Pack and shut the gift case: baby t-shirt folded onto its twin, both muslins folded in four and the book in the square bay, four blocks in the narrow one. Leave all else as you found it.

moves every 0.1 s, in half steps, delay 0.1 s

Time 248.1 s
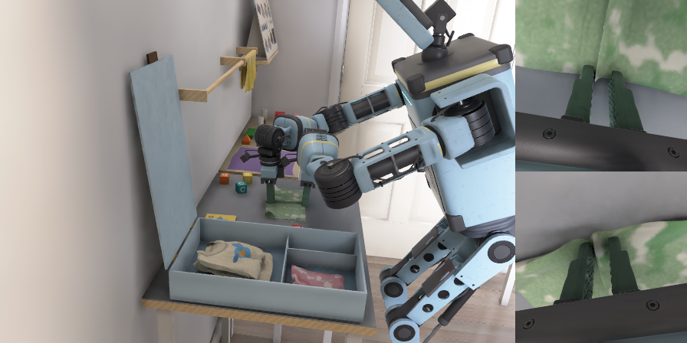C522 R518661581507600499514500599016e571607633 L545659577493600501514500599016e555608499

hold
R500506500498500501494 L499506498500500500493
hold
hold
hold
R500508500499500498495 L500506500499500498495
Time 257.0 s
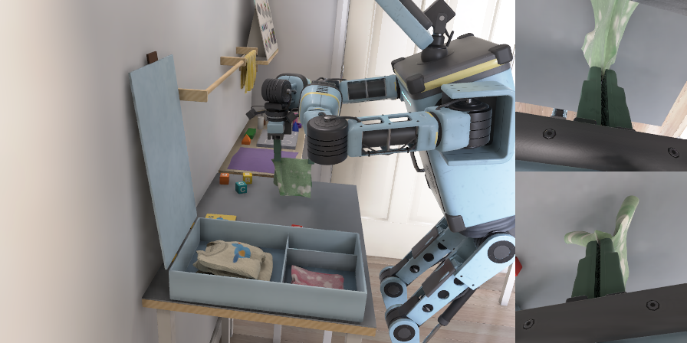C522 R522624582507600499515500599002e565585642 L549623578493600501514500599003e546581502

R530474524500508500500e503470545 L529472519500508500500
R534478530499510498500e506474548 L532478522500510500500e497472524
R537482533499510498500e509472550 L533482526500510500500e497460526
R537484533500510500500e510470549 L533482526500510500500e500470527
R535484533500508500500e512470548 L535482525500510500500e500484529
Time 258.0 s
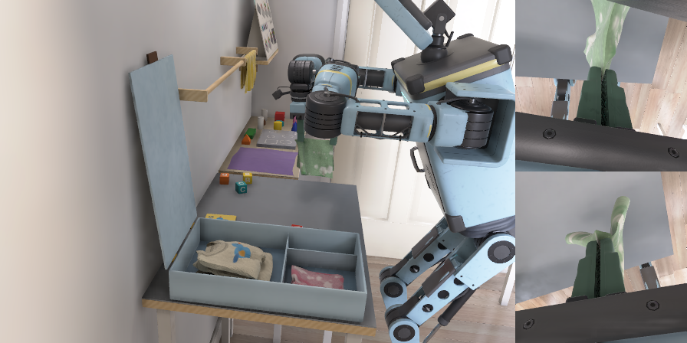C522 R541613599506600498531500595002e570572667 L567612591493600502531500595003e545570517

R535484533499508498500e519482536 L534484523499510498500
R534484531502508499500e522468537 L532484524500510500500
R531486528502508499500e520474534 L532484522500508500500e509470529
R525488520500506500500 L524488516500506500500e505468517
R516492512500504500500 L514494511e506472513
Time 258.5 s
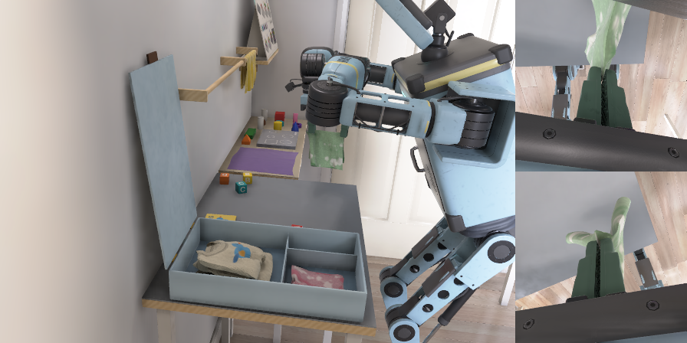C522 R551608608506600498539500592002e576566679 L576607597494600502539500592003e547563526

R506498507 L506498505500502500500
hold
hold
hold
hold
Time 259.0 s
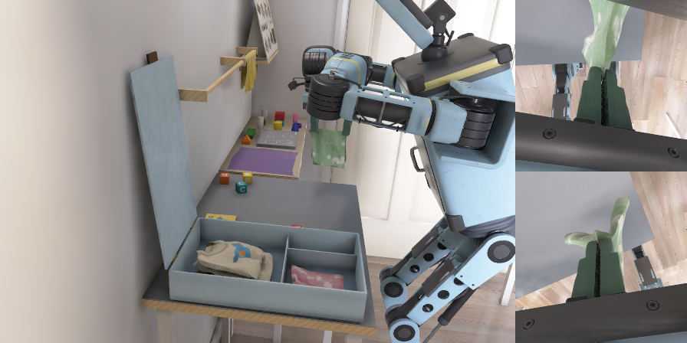C522 R552608608507600498540499592002e577566680 L577607598494600502540500592003e548561527

hold
hold
hold
hold
hold
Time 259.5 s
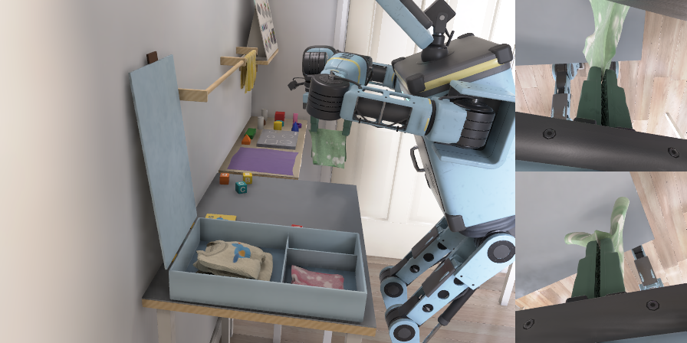C522 R552608608506600498540500592002e577566680 L577607598494600502540500592003e548561527

hold
hold
hold
B500502501
B501506503
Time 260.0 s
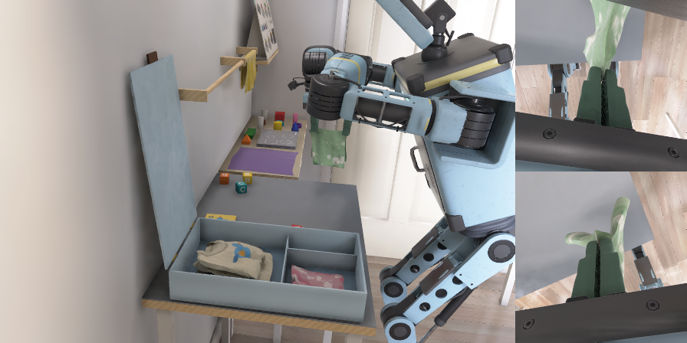C522 R552608608506600498540500592002e577566680 L577607598494600502540500592003e548561527

B502510505
B502514507
B502517508
B503521510
B503524512
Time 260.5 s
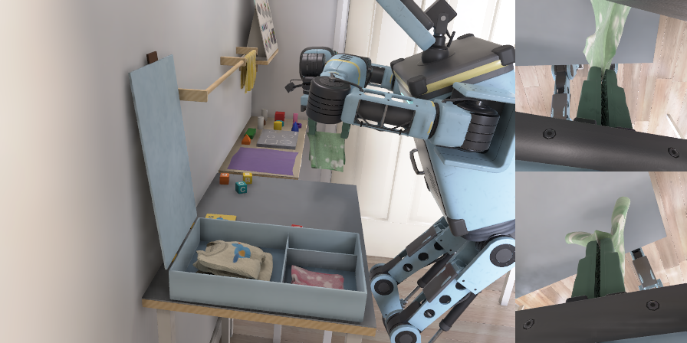C522 R549608597506600498537500593002e572566669 L574607588494600502537500593003e547561516

B503527514
B504530515
B505532516
B505534517
B504536517
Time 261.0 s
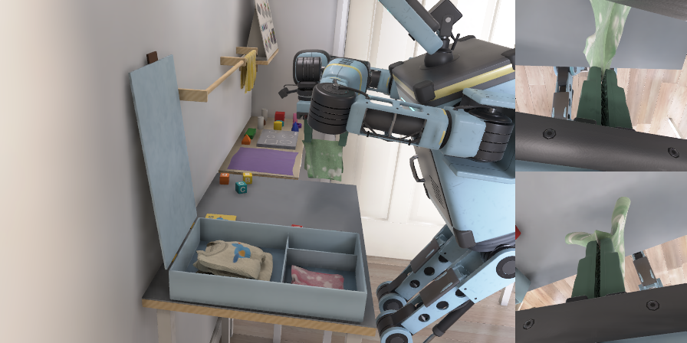C522 R542608575507600498531500595002e561566648 L568607566494600502532500595003e546561493

B504537518
B505537519
B505537519
B505537518
B505537518
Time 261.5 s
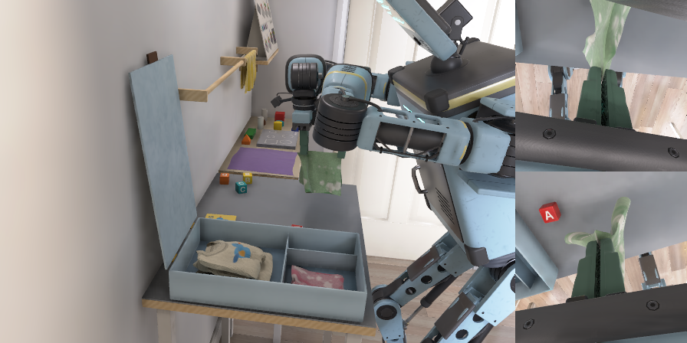C522 R537608547507600499524499597002e551566621 L563607540494600501525500597003e546561466

B505536518
B504534517
B504532516
B504530515
B504528514
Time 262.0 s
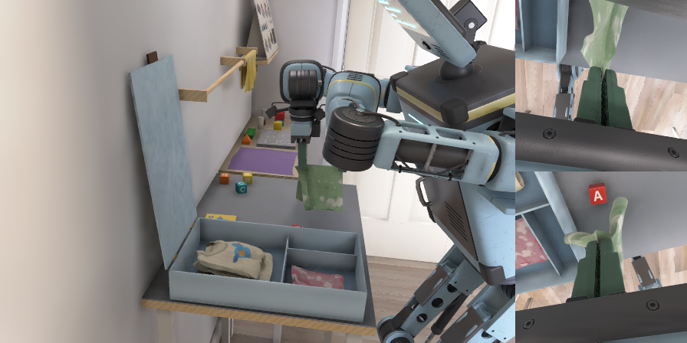C522 R535608523507600499519499598002e544566601 L561607518493600501519500598003e548561445

B503525512
L500500500 B503522511
B502518509
B502514507
B502511505
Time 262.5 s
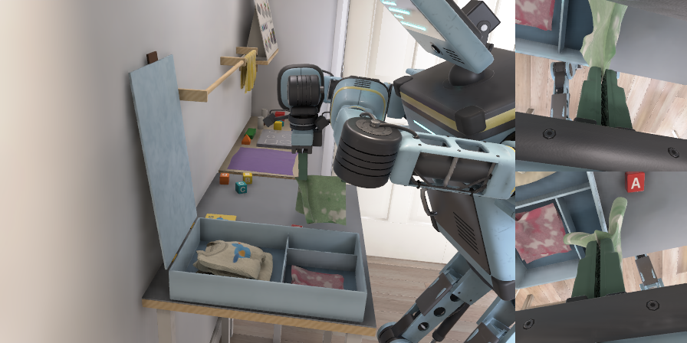C522 R533608506507600500515499599002e540566583 L560607502493600501515500599003e550561428

B501507503
hold
hold
hold
hold
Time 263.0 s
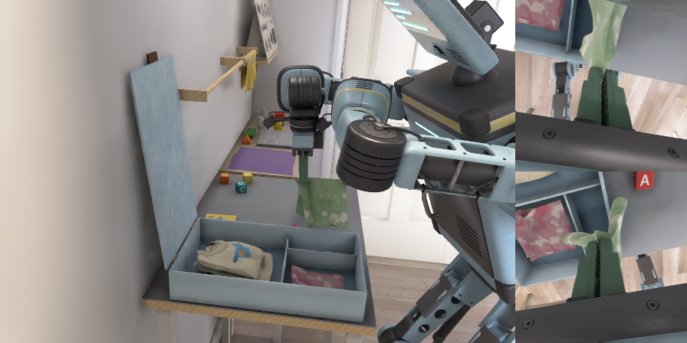C522 R533608503507600499514500599002e539566579 L560607500493600501514500599003e551561424

hold
hold
hold
hold
hold
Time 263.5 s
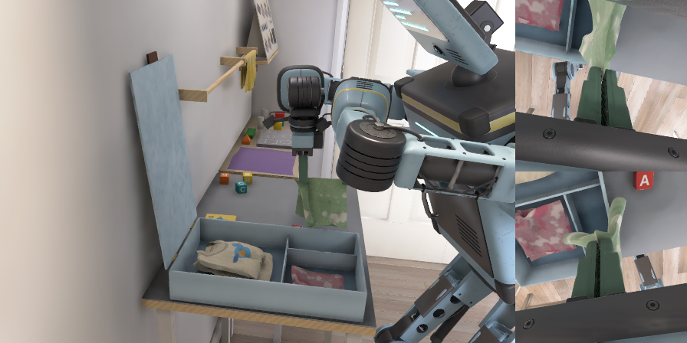C522 R533608503507600500514500599002e539566579 L560607499493600501514500599003e551561424

hold
hold
hold
hold
hold
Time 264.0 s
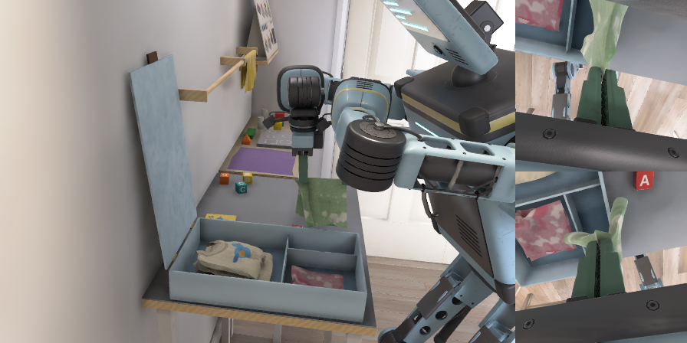C522 R533608503507600500514500599002e539566578 L560607499493600501514500599003e551561424

hold
hold
hold
hold
hold
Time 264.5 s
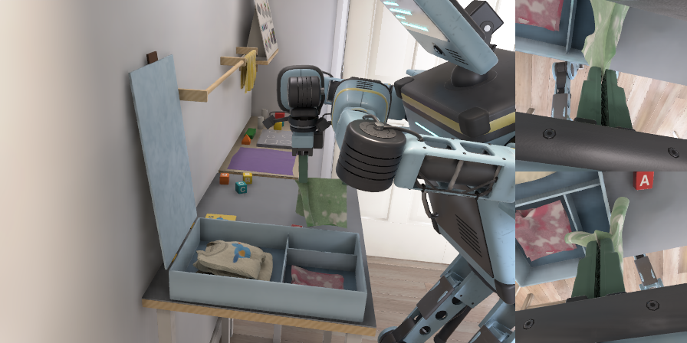C522 R533608503507600500514500599002e539566578 L560607499493600501514500599003e551561424

hold
hold
hold
hold
hold
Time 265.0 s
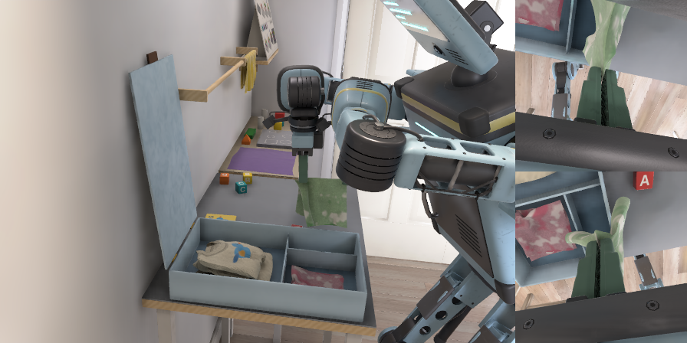C522 R533608503507600500514500599002e539566578 L560607499493600501514500599003e551561424

hold
hold
hold
hold
hold
R502504506 L500504504
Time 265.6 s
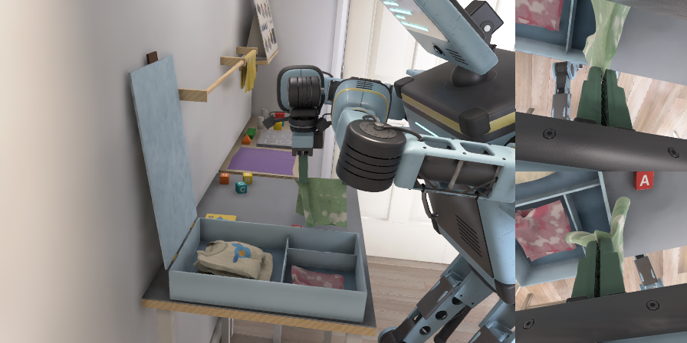C522 R533608503507600500514500599002e539566578 L560607499493600501514500599003e551561424

R502508512 L502508512
R504514520 L504514522
R507518528 L507518528
R509522532 L509522530
R507524532 L509524532
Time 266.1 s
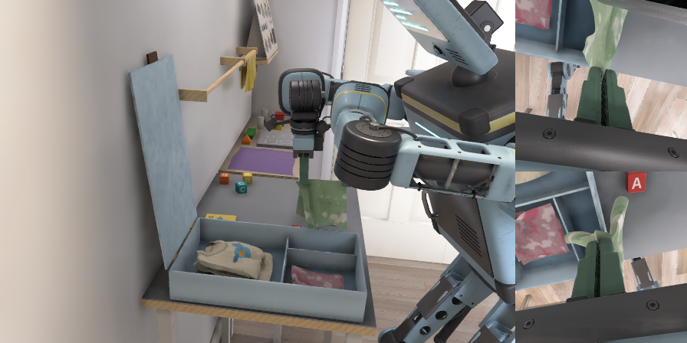C522 R534611508507600500514500599002e540568583 L561611504494600501514500599003e551563428

R507526530 L507528530
R507530524 L507530524
R506534518 L504534516
R504536512498500500500 L504536510
R504536502 L504536502502500502500
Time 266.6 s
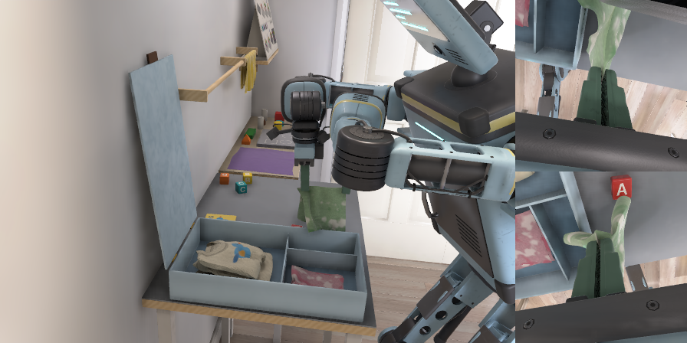C522 R536621515507600499514500599002e544574591 L563620511494600501514500599003e551568435

R502534494 L504536494
R502530482 L502530484
R499526474 L499524474
R497520468 L497520466
R497514462 L495516462
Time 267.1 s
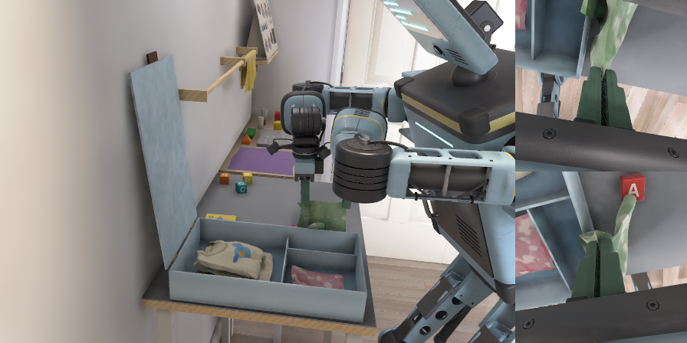C522 R536629510507600499514500599002e542578587 L563628506493600501514500599003e550572430

R497510460 L495510460
R495510458 L495508458
R495508458 L495508460
R495508458e487498460 L495508460
R495508460 L495510458
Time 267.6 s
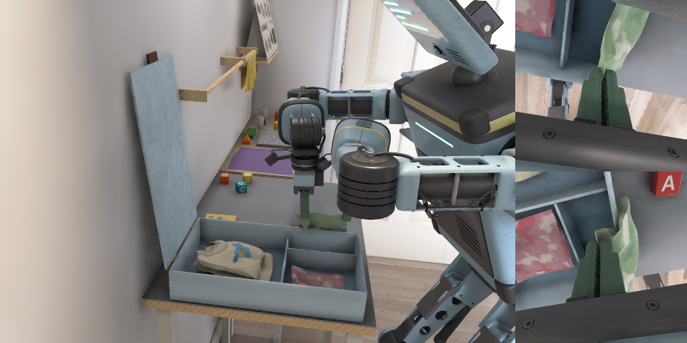C522 R535631499507600499514500599002e538579576 L562630495493600502514499599003e551573418

R495508460 L495510458
R495510460502500500500 L495510460
R495510460 L495510460500500498500
R495510462 L495512460
R495510464 L495510464502500500500
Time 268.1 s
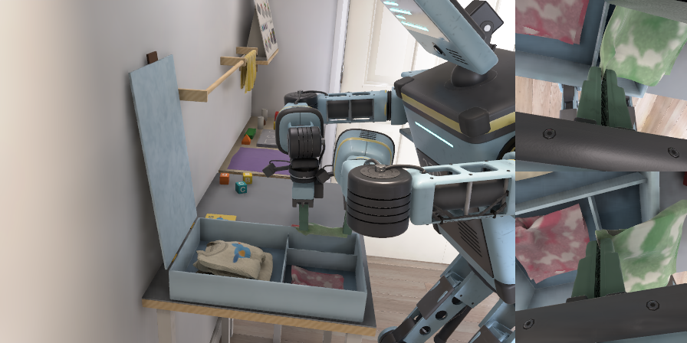C522 R534634489507600500514499599002e536580566 L560633485494600502514499599003e553575409

R495508474 L495506474
R498506484502500500500 L498504484
R500502492 L500502494
R500500498 L500502498
hold
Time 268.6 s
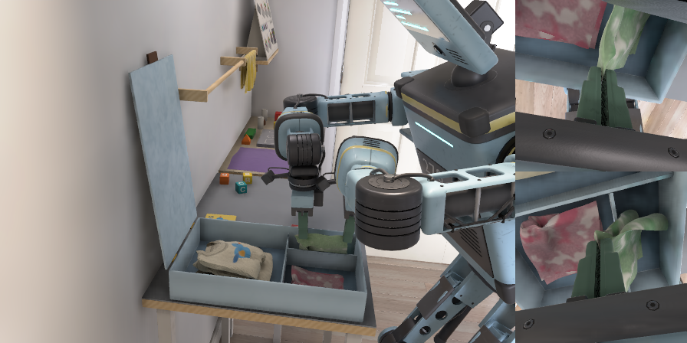C522 R533635483507600501514498599002e535581559 L560635479493600503514498599003e555576402

hold
hold
hold
hold
hold
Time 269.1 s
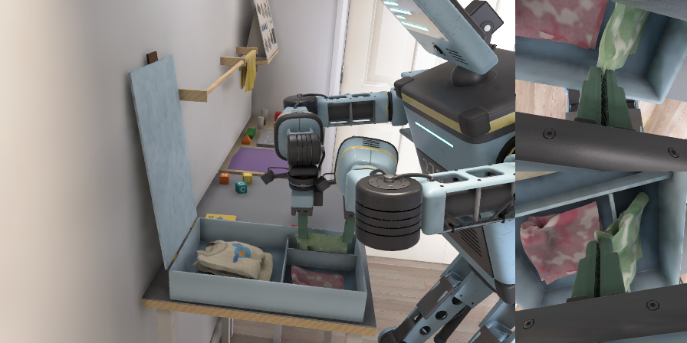C522 R533635483507600501514498599002e535581559 L560635479493600503514498599003e555576402

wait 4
R500502496 L498500496
R498504488 L498504488502500500500
R496508480502500500500 L498508480
R495510472 L495510472502500500500
R495512468502500500500 L493512468
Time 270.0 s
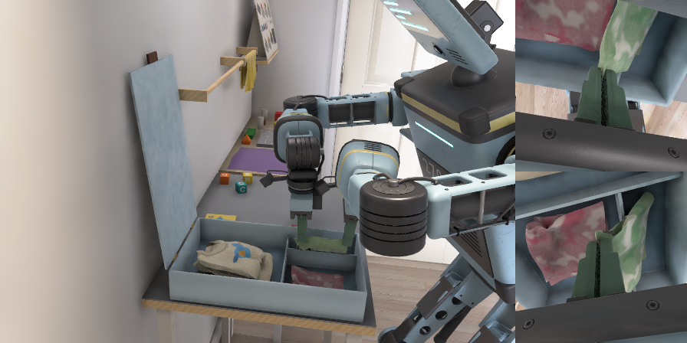C522 R532636480507600502514497599002e535582557 L559636476493600504514497599003e556576399

R495512466502500500500 L493512466502500498500
R493512466502500500500 L495512466504500498500
R493512466502500500500 L493512466504500500500
R495512466502500500500 L493512466
R495510468504500500500 L495510468504500500500
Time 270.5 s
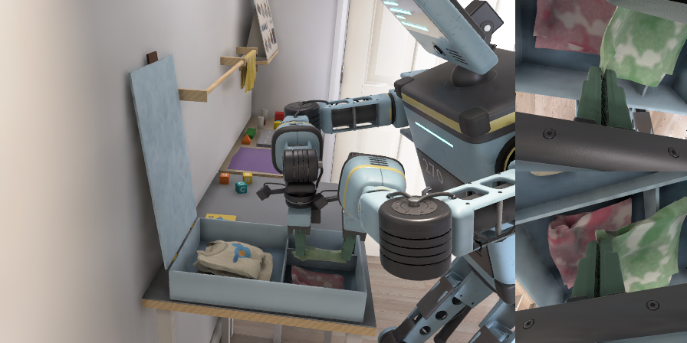C522 R531640471508600504514495599002e536583546 L557639467494600506514494599003e561578388

R493510468504500500500 L495510468
R493510466504500500500 L493510466504500500500
R495512466504500500500 L493512466504500500500
R495512468504500500500 L495514468504500498500
R495516472504500500500 L497516470504500498500
